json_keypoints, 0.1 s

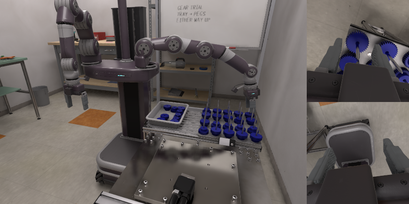R 332 -106 131, 0 0 -100, 0 -100 0, 94. L -54 790 67, -3 19 -98, 99 16 0, 59. Base. Camera 1045 582 524, -87 -31 -39, -33 94 -2
{"right": {"points": [332.4, -105.5, 251.1, 332.2, -48.7, 131.0, 332.2, -162.7, 131.2]}, "left": {"points": [-49.9, 767.3, 184.8, -14.6, 796.3, 67.0, -92.6, 783.4, 67.0]}, "base": [0.0, 0.0, 0.000]}

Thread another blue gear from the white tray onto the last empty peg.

{"right": {"points": [332.6, -105.6, 251.2, 332.4, -48.7, 131.2, 332.4, -162.7, 131.2]}, "left": {"points": [-49.0, 754.4, 231.9, -12.2, 782.5, 113.8, -93.2, 769.1, 113.9]}, "base": [0.0, 0.1, 0.000]}
